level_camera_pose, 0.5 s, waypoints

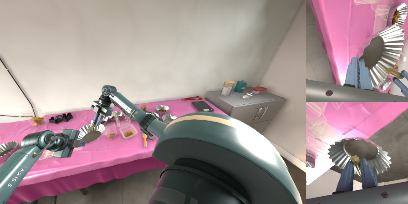R -333 403 465, -43 85 -30, 86 28 -43, 15. L -371 452 357, 5 81 58, 8 -59 81, 2. Camera 634, 0 49 87, 100 0 0
R417601366457585470586528457015 L407613339505581558508441581002

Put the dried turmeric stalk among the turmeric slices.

R426595372452587487581550532011 L407613339505581558508441581000
